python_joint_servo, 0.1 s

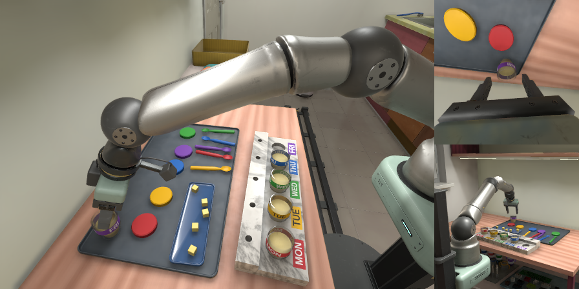R joints -14 60 2 48 -2 48 1, 806 204 99, 39 10 -92, -25 97 0, 67. Torso joints 475. Base. Camera 549 442 491, 10 -77 -63, -99 -13 1
arm.servo_j([-0.247, 1.056, 0.033, 0.830, -0.038, 0.844, 0.020])
arm.gripper.move(0.067)
torso.move(0.475)
base.move(0.000, 0.000, 0.000)

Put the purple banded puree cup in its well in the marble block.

arm.servo_j([-0.247, 1.071, 0.034, 0.814, -0.038, 0.837, 0.020])
